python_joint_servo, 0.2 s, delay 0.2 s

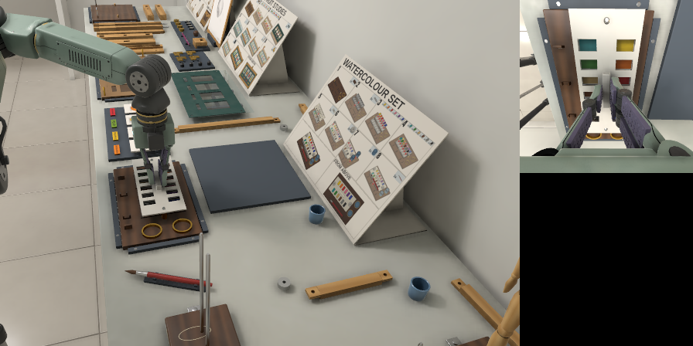R joints -93 106 85 132 75 83 -129, 542 150 58, 0 0 -100, 100 0 0, 11. Torso joints 567. Base. Camera 460 -692 667, 30 76 -58, 94 -32 7
arm.servo_j([-1.630, 1.850, 1.480, 2.308, 1.306, 1.451, -2.246])
arm.gripper.move(0.011)
torso.move(0.567)
base.move(0.000, 0.000, 0.000)

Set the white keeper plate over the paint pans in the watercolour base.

arm.servo_j([-1.626, 1.837, 1.497, 2.313, 1.327, 1.446, -2.252])
arm.gripper.move(0.007)
